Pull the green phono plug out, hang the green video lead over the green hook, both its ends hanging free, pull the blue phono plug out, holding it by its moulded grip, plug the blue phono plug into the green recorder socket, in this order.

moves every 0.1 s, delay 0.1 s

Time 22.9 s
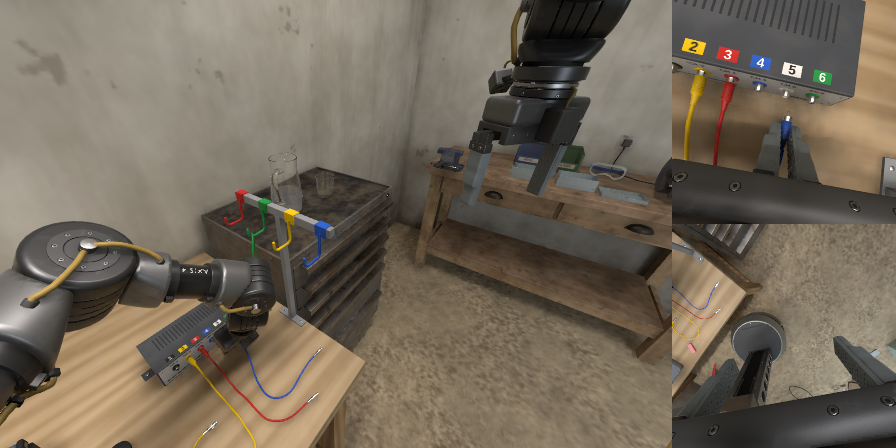C531 R561545334500600500596500529110e601482285 L437656356462588528560500580009e427558307

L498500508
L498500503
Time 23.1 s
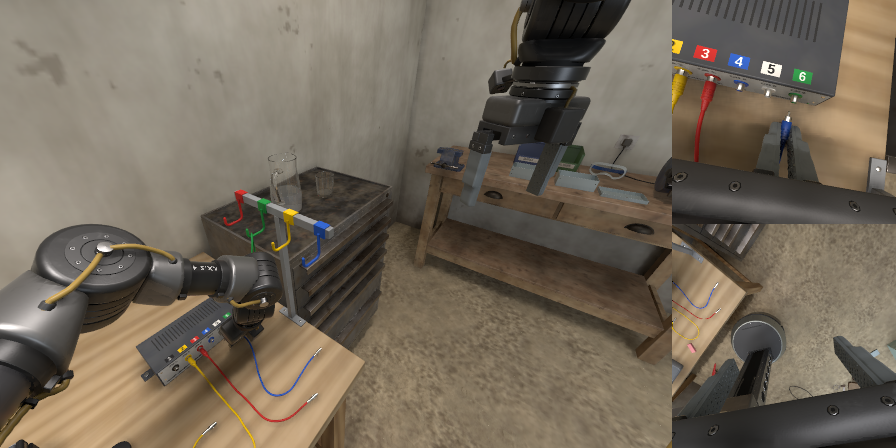C531 R561545334500600500596500529110e601482285 L437656359462588529560500580009e428558307

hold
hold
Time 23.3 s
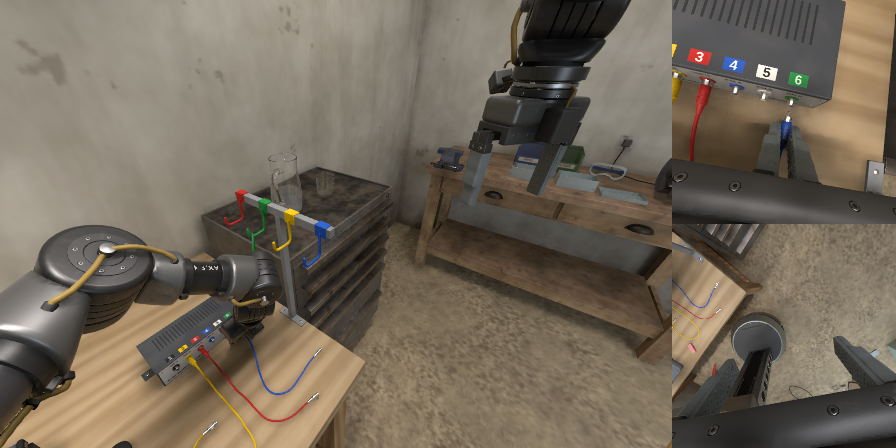C531 R561545334500600500596500529110e601482285 L437656359462588529560500580009e428558307

hold
L500499500497500496500
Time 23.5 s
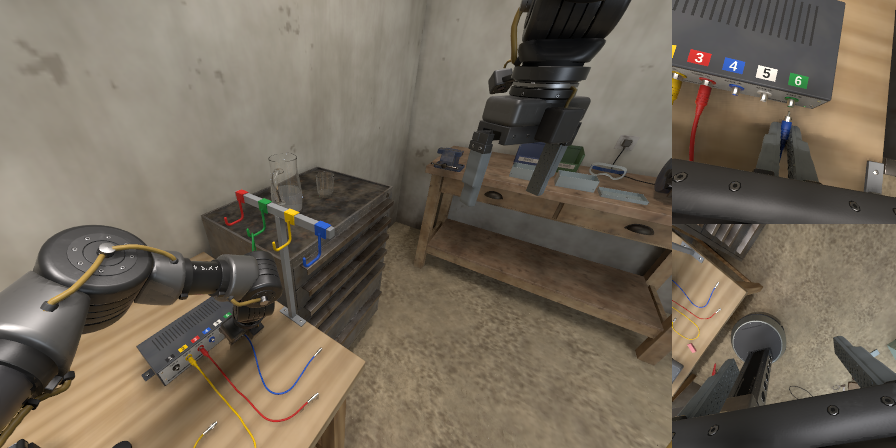C531 R561545334500600500596500529110e601482285 L437656359462588529560500580009e428558307

L500499499494500492500
hold
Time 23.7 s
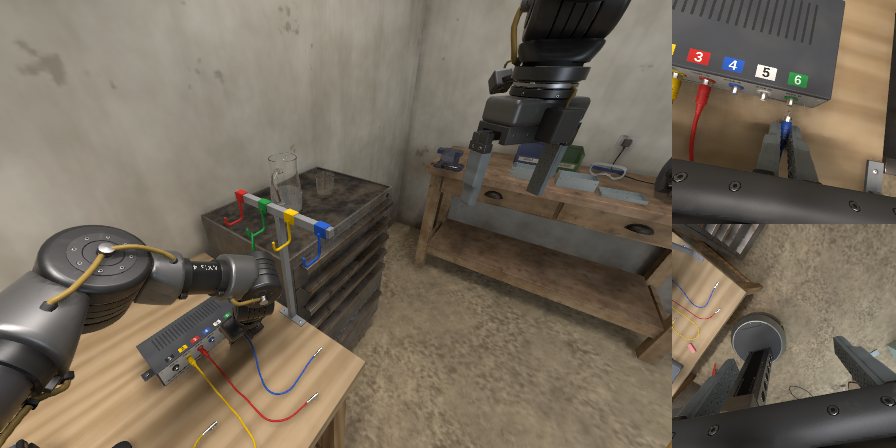C531 R561545334500600500596500529110e601482285 L437656359465590527560500580009e426558307

L500500500498500497500
L501500500
